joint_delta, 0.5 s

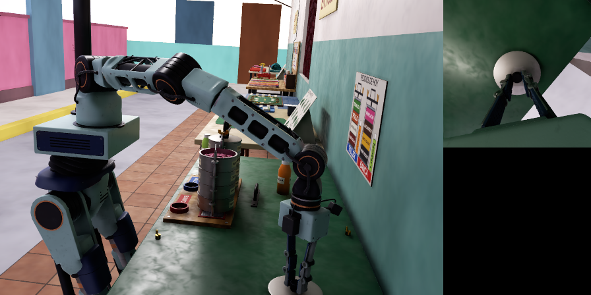R joints 40 82 36 46 -41 61 -57, 625 -301 34, -1 1 -100, 71 -70 -1, 25. Torso joints 422. Base. Camera 540 -1150 548, -12 96 -25, 99 13 5

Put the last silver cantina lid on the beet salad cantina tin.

R518418502596512498531475 B500500500
